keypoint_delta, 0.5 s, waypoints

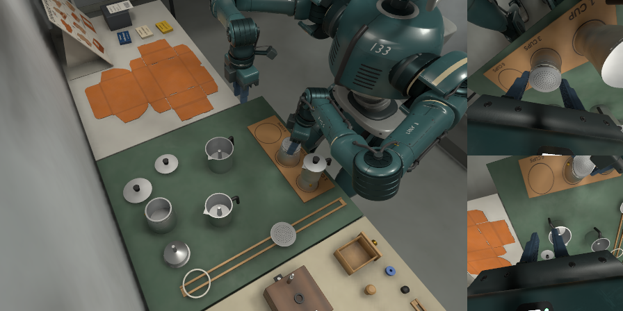R 21 650 677, 0 100 0, 49 0 -87, 26. L 192 799 614, -14 99 5, -28 1 -96, 62. Base. Camera 1674, 0 82 58, 100 0 0

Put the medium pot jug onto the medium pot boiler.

R499502501484501534520499462 L500498500497500487503500513 B500500500
